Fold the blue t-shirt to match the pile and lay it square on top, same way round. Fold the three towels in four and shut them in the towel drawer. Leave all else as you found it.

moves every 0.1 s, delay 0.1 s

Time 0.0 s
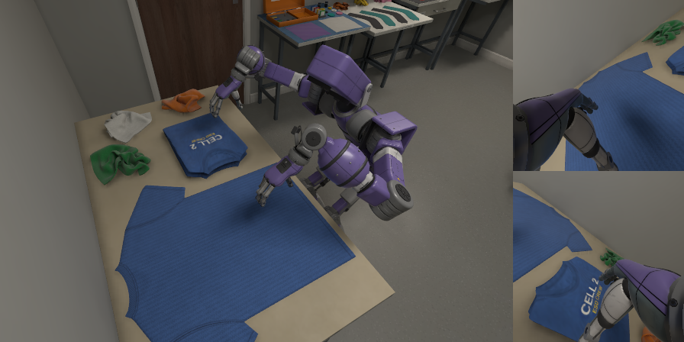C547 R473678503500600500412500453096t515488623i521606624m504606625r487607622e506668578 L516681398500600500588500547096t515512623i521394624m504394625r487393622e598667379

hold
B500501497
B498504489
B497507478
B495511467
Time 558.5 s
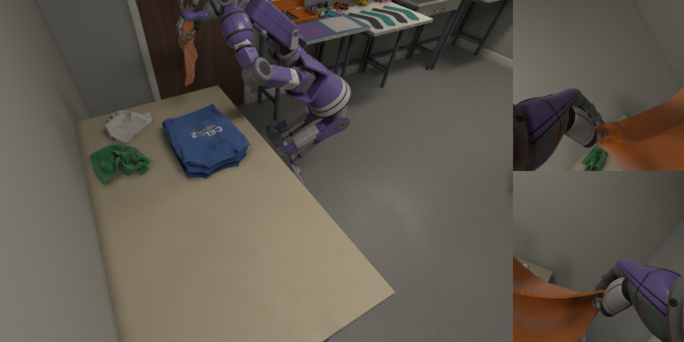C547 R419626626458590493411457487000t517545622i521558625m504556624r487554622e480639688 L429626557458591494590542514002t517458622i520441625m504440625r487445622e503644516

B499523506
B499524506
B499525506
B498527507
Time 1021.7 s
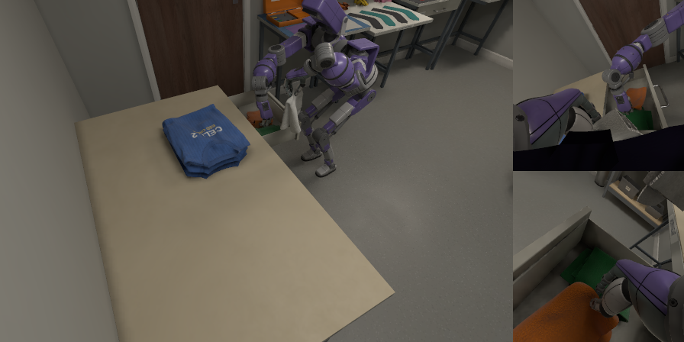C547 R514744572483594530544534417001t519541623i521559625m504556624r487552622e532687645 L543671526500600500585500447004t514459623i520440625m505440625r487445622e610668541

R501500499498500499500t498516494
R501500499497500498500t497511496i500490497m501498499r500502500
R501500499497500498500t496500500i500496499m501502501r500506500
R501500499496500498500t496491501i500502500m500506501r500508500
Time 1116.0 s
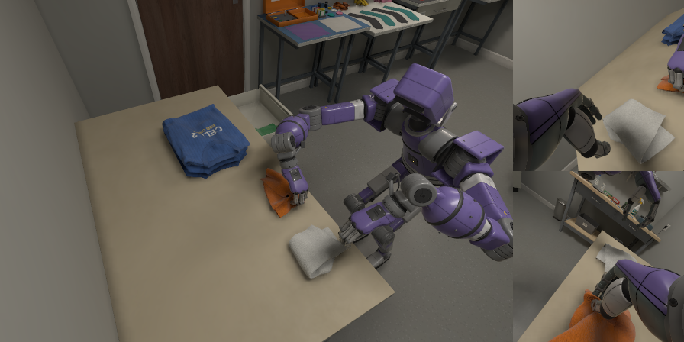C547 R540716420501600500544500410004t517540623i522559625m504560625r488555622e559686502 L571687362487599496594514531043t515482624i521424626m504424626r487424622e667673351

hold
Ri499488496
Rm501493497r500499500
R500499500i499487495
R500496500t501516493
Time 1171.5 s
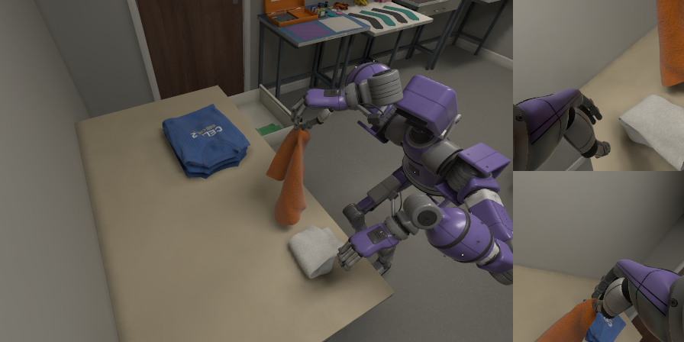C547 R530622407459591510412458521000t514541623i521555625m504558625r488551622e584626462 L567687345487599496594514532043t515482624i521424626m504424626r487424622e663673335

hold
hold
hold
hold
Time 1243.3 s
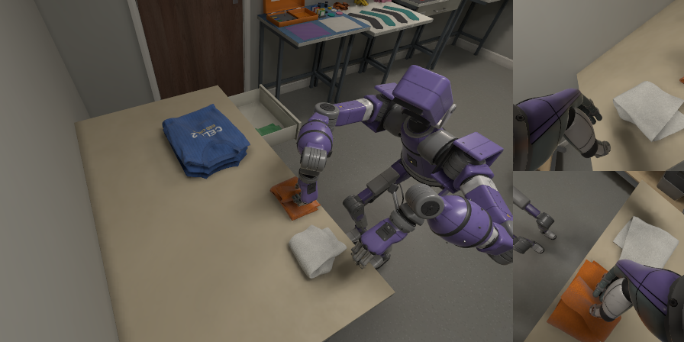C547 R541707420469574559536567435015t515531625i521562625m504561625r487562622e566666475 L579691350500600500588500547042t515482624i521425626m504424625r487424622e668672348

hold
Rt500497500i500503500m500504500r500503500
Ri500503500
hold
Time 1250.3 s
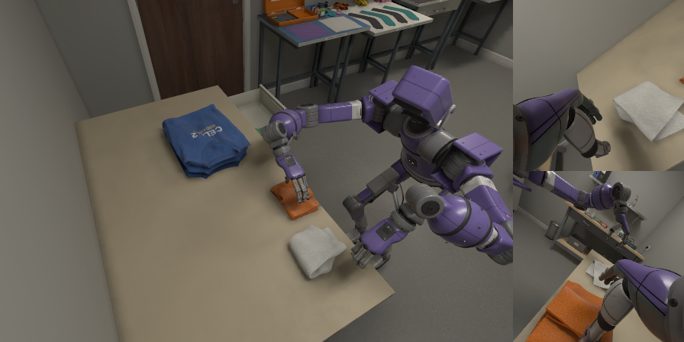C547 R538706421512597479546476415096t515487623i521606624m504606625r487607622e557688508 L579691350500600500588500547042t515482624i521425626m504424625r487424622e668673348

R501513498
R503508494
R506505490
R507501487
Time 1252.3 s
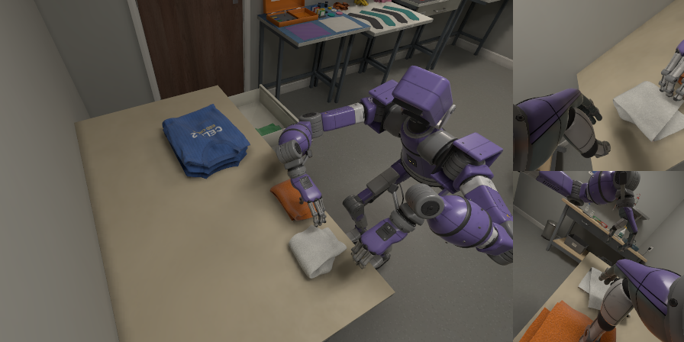C547 R550709400512597479546476415096t515487623i521606624m504606625r487607622e559689492 L579691350500600500588500547042t515482624i521425626m504424625r487424622e668673348

R506494488
R506493488
R506493489t500502501i500498501m500498500r500498500
R505490491
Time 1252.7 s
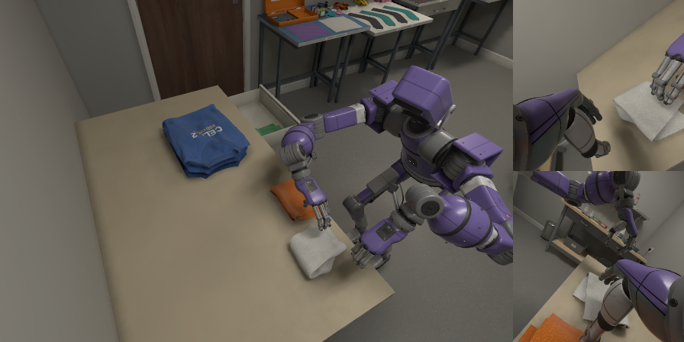C547 R553707395512597479546476415096t515487623i521606624m504606625r487607622e560687488 L579691350500600500588500547042t515482624i521425626m504424625r487424622e668673348

R504488493t500503501i500497501m500497500r500497500
R503486494r500498500
R503487495t500503501i500498501m500497500r500498500
R501488497t500506502i499496501r500498500
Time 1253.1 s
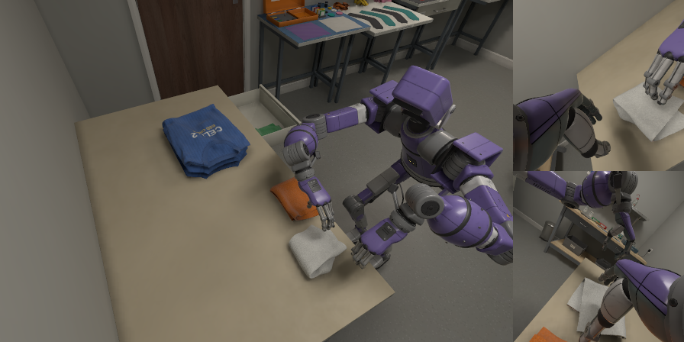C547 R555702391512597479546476415096t515490624i521603625m504603625r487604622e561684484 L579691350500600500588500547042t515482624i521425626m504424625r487424622e668673348

R501490498t500501500i500499500m500499500e501492500
R501492499t500505501i500499500m500499500
R500494500t500498500i500505499
R500497500
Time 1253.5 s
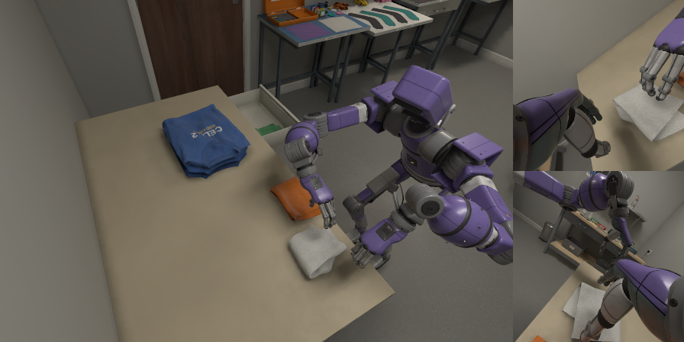C547 R555698390512597479546475415091t515494625i521597627m504602625r487602622e561681483 L579691350500600500588500547042t515482624i521425626m504424625r487424622e668672348

Ri500505498
Ri500502499
hold
B499500500
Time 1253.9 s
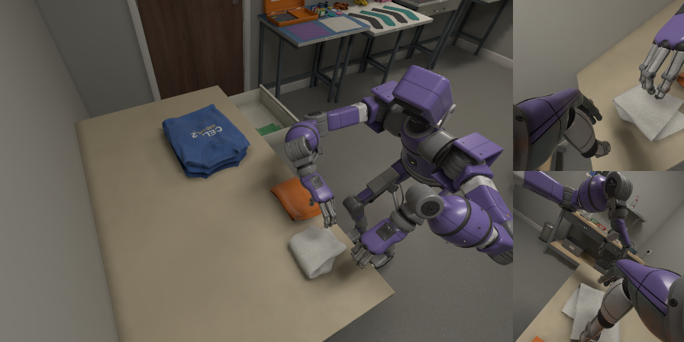C547 R555697390512597479546475415092t515492624i521598626m504601625r487602622e561680483 L579691350500600500588500547042t515482624i521425626m504424625r487424622e668673348

B490502501
B476504502
B461506502
B455507503
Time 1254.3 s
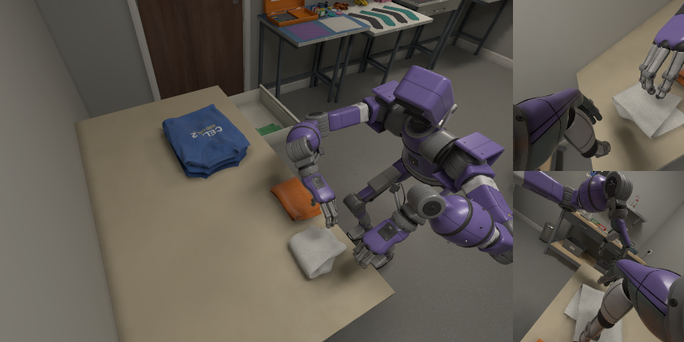C547 R559698390513597479546475415092t515492624i521597627m504601625r487602622e565680484 L582692351500600500588500547042t515482624i521425626m504424625r487424622e672673349

R501499501500501501500 B458507503
B472504502
R498502499500500500500
hold
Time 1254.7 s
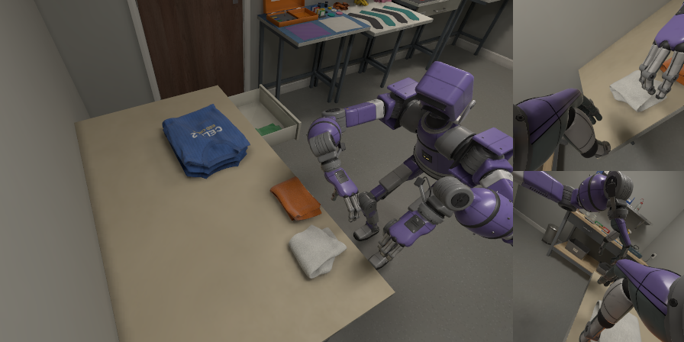C547 R575696395511597479547476415092t515492624i521597627m504601625r487602622e581680489 L599690356499600500588500548042t515482624i521425626m504424625r487424622e689673355

hold
hold
hold
R500499500
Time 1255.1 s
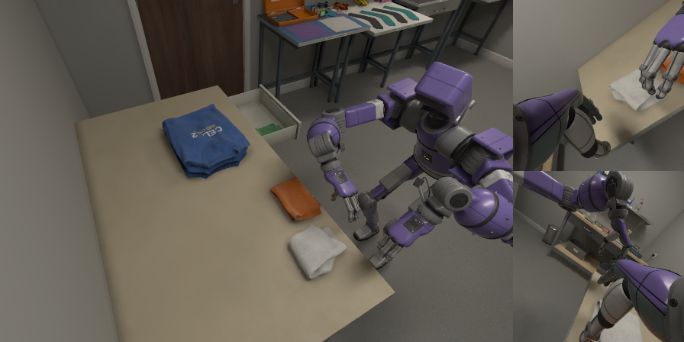C547 R576697395512597479547476415092t515492624i521597627m504601625r487602622e580680489 L599691356500600500588500548042t515482624i521425626m504424625r487424622e689673355

hold
hold
hold
R497500502500502500500t500501500i500503499m500499500r500499500
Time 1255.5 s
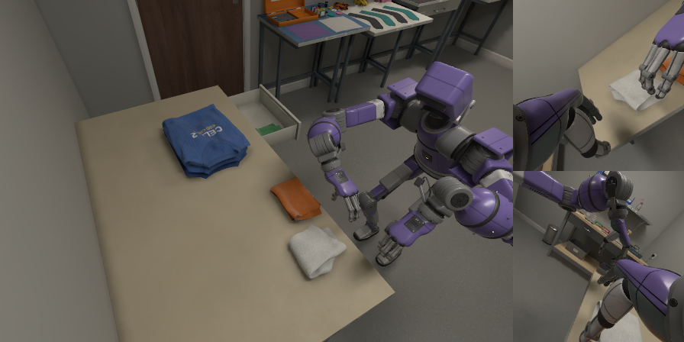C547 R576697395512597479547476415092t515492624i521597627m504601625r487602622e581680489 L599691356500600500588500548042t515482624i521425626m504424625r487424622e689673355

R494500504501505500500t500505501i500505499m500498500r500497500
R490500506502508500500t500502500m500498500r500498500
R487500508503510499500t500504500i500502499m500495500r500495500
R484500510503513499500i500500499
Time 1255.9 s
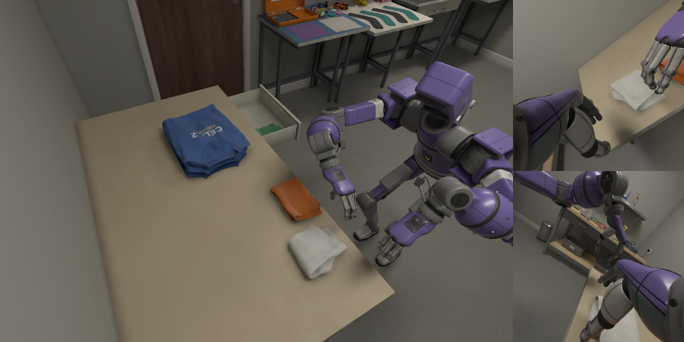C547 R573697397510597479542477412088t515496625i521599626m504599625r487600622e580680491 L599691356500600500588500548042t515482624i521425626m504424625r487424622e689673355

R481501511503516499500t500504500i500498499m500495500r500495500
R480500512504517500500t500503499i501496498m500496500r500496500
R481501511504517499500t500504500i500506498m500499500r500498500
R482501511504517499500t500501500i500508498m500498500r500498500
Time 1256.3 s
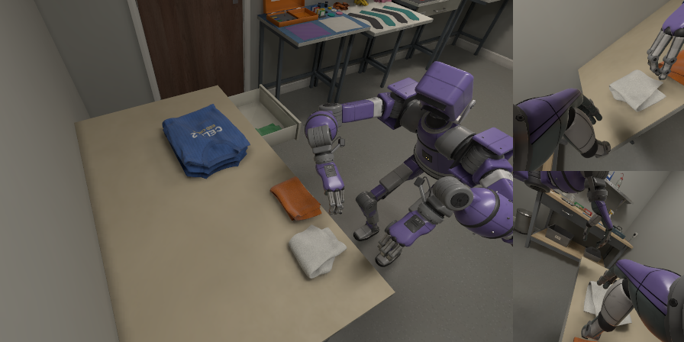C547 R565697402507598483519482404077t515501624i521593627m504593625r488593622e578679497 L599691356500600500588500548042t515482624i521425626m504424625r487424622e689673355

R482501511504517499500t500505500i500502499m500495500r500495500
R482501511504517500500i500491500
R484501509504516500500t500504500i500489500m500495500r500495500e498490510
R484502509504517500500t500505500i500490499m500495500r500495500
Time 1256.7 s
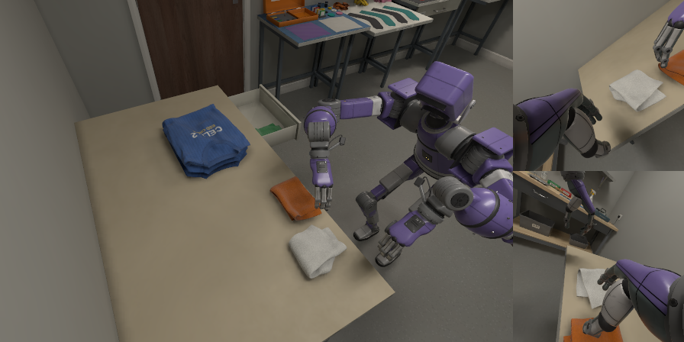C547 R558698406505599487495487401070t515505624i521593626m504588625r488589622e577677502 L599691356500600500588500548042t515482624i521425626m504424625r487424622e689673355

R485502509503517499500t500504500i500501500m500499500r500497500
R485503510504517499500t500511500i500499501m500497500r500497500
R485502509504517500500t500503500i500495500m500495500r500496500
R486502508504517500500t500504500i500491499r500495500
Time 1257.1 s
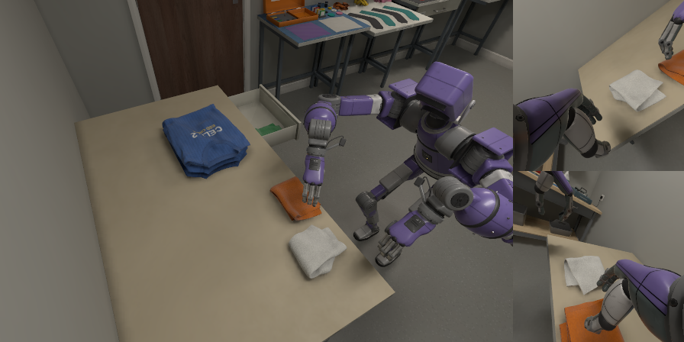C547 R552698410503599490474491404062t515511624i521590626m504585625r488585622e576674506 L599691356500600500588500548042t515482624i521425626m504424625r487424622e689673355

R487504508504516499500t500503500i500492499m500495500r500495500
R487504508504516499500m500495500r500495500
R487504507504517500500t500503500i500495500m500495500r500495500
R488504507504517500500t500503500i500495500m500495500r500495500
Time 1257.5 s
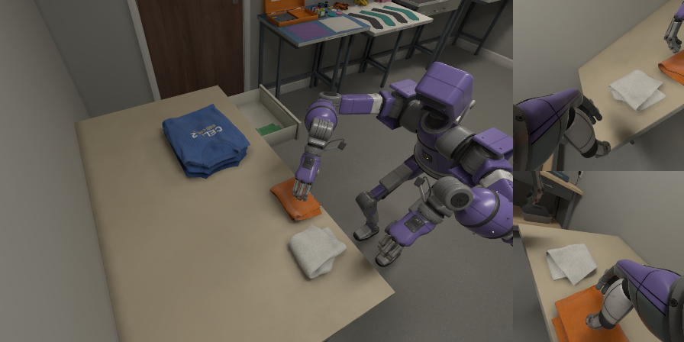C547 R547700414503600495452497412048t515516624i521580625m504578625r488579622e576672506 L599691356500600500588500548042t515482624i521425626m504424625r487424622e689673355

R489505507504517500500t500504500i500495500m500495500r500495500
R489505507504517499500t500504500i500495500m500495500r500495500e502492497
R489505506504516499500t500504500i500496500m500495500r500495500
R490508506503516500500t500504500i500496500m500495500r500495500
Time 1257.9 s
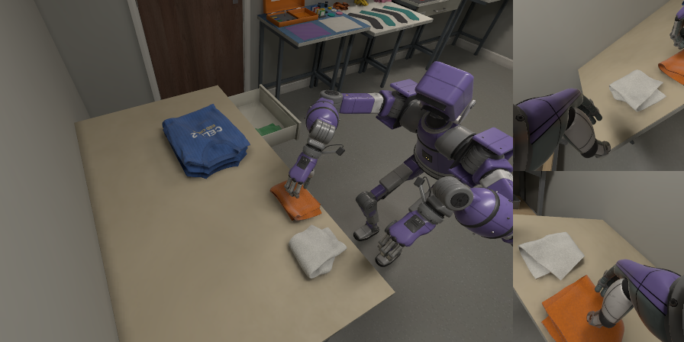C547 R541702417504600501430503429036t515521625i521573625m504571625r488571622e577670505 L599691356500600500588500548042t515482624i521425626m504424625r487424622e689672355

R491512506503516500500t500504500i500496500m500495500r500495500
R492518505502515500500t500505500i500496500r500497500
R494522504501513500500t500505500i500496500m500498500r500498500
R496522502500509500500t500503499i500499500
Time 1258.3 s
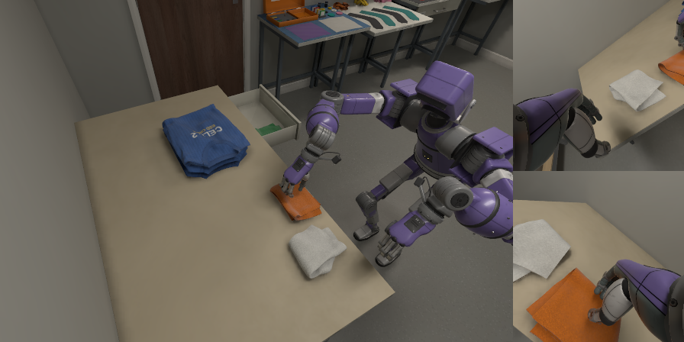C547 R538708419505600503416505446026t515526625i521568625m504566625r488566622e577670503 L599691356500600500588500548042t515482624i521425626m504424625r487424622e689672355

R498515502500506500500t500510497i500495499m500496499
R499509501t500502500i500499500m500499500
Rt500507498i500496499m500498499
Rt499496502i500501501m500502501
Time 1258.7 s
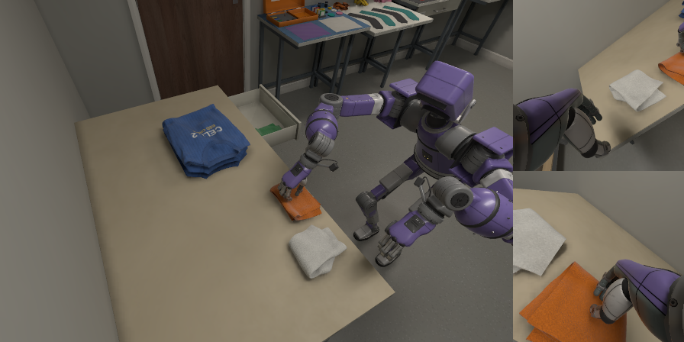C547 R537713420505600503412505452017t515532623i521564625m504563625r488565622e577673503 L599691356500600500588500548042t515482624i521425626m504424625r487424622e689672355

R500500500
hold
R500501500t500499500
R500502500500501500500
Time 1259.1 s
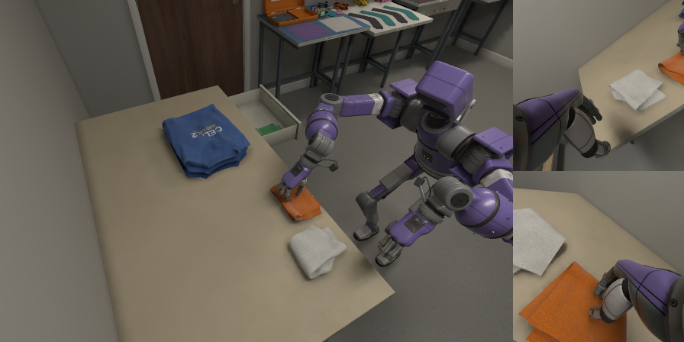C547 R537713420505600503412505452021t514529625i521565626m504565626r488565622e577673503 L599691356500600500588500548042t515482624i521425626m504424625r487424622e689672355

R500502500
R500502500
R500502500
R500502500
